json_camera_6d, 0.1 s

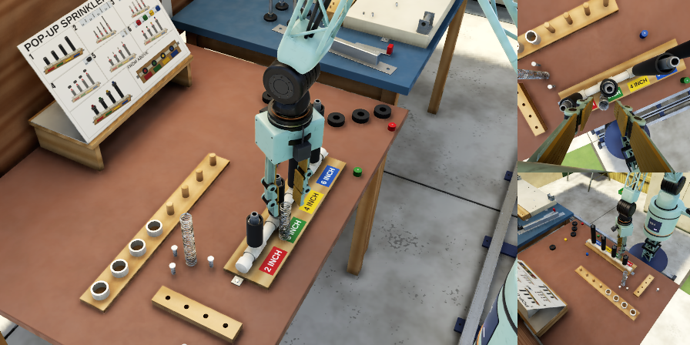R 62 61 1336, 0 72 69, 87 -34 35, 54. Camera 1109, 0 -72 -69
{"arm": {"position": [0.062, 0.061, 1.336], "rotation": [-0.487, -0.604, 0.631, 0.873, -0.337, 0.352], "gripper": 0.054}}

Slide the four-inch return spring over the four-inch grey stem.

{"arm": {"position": [0.062, 0.063, 1.339], "rotation": [-0.487, -0.606, 0.629, 0.873, -0.336, 0.353], "gripper": 0.054}}
